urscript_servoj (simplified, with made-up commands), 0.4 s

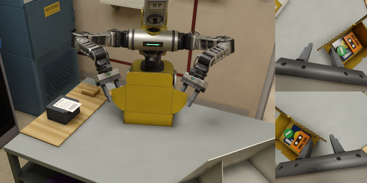R joints 109 37 -98 72 -71 64 -9, 617 -159 150, 41 39 -82, 68 -73 -1, 52. L joints 110 35 -101 67 -66 64 -17, 626 155 151, 39 -42 -82, -73 -69 0, 52. Torso joints 283. Camera 1795 14 933, -84 -5 -54, -7 100 1
right: servoj([1.9078, 0.6475, -1.7098, 1.2558, -1.2410, 1.1221, -0.1524])
right: rq_move(135)
left: servoj([1.9223, 0.6047, -1.7572, 1.1681, -1.1459, 1.1115, -0.2880])
left: rq_move(135)
set_torso([0.283])

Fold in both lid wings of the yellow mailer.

right: servoj([1.9647, 0.6601, -1.7701, 1.4052, -1.3600, 1.0641, 0.1426])
right: rq_move(179)
left: servoj([1.9863, 0.6226, -1.8233, 1.3247, -1.2496, 1.0398, -0.0016])
left: rq_move(179)
